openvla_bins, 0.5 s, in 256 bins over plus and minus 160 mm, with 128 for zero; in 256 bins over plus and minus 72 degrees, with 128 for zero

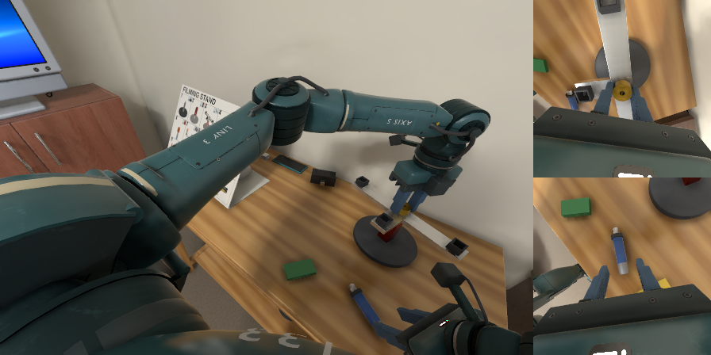R 223 255 366, -19 37 91, 93 -25 29, 48. L 318 68 482, -1 77 63, 99 -10 13, 31. Base. Head 39 39. Camera 493, 0 -77 -63

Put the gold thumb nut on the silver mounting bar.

128 128 128 128 128 128 111 127 128 128 127 209 194 1 128 128 128 128 128
